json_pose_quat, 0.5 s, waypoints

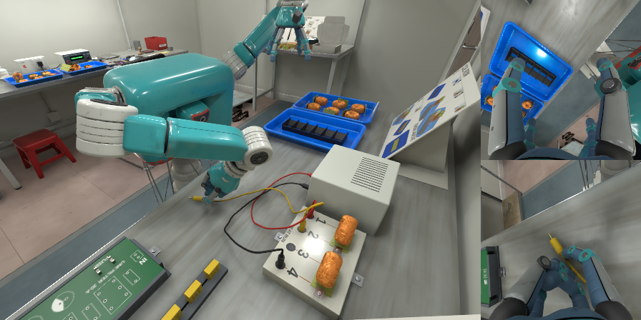R 403 -179 23, -50 -35 -80, 66 44 -61, 0, tips 0 16 98, 12 0 123, 0 -16 74, -12 0 123. L 352 228 315, 0 0 -100, 0 -100 0, 126, tips 0 73 123, 73 0 123, 0 -73 123, -73 0 123. Base. Camera 798 -442 469, -58 58 -58, 72 69 -2
{"right": {"position": [0.403, -0.179, 0.023], "rotation": [0.147, -0.444, -0.837, 0.284], "gripper": 0.000, "thumb": [0.000, 0.016, 0.098], "index": [0.012, 0.000, 0.123], "middle": [0.000, -0.016, 0.074], "ring": [-0.012, 0.000, 0.123]}, "left": {"position": [0.352, 0.228, 0.315], "rotation": [0.000, 1.000, 0.000, -0.001], "gripper": 0.126, "thumb": [0.000, 0.073, 0.123], "index": [0.073, 0.000, 0.123], "middle": [0.000, -0.073, 0.123], "ring": [-0.073, 0.000, 0.123]}, "base": [0.000, 0.000, 0.000]}

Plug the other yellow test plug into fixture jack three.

{"right": {"position": [0.400, -0.181, 0.007], "rotation": [0.147, -0.443, -0.837, 0.285], "thumb": [0.000, 0.023, 0.085], "index": [0.013, 0.000, 0.124], "middle": [0.000, -0.017, 0.079]}}
